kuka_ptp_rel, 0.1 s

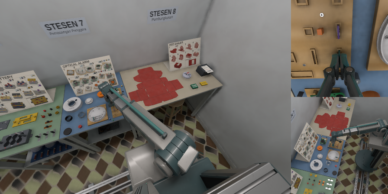R joints -24 82 80 67 0 -82 -156, 599 246 31, 0 0 -100, 0 100 0, 1. Torso joints 630. Base. Camera 24 144 830, 55 -21 -81, -35 -94 0

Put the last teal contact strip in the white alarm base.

PTP_REL {A1 -0.21, A2 1.10, A3 -1.1, A4 -1.1, A5 -0.01, A6 -1.09, A7 0.21}
GRIP(0.0)
